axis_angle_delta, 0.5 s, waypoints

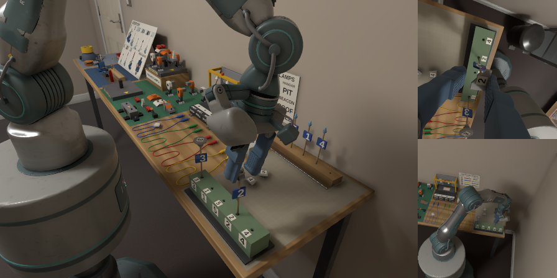R 410 -256 985, -22 7 -97, -94 -28 19, 37. Base. Camera 260 -640 1313, 22 83 -52, 96 -27 -2

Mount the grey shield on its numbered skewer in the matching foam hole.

position: -1.0 3.8 5.2; rotation: 0.41 -0.91 -0.04 0.1
base: 0.0 0.0 0.0
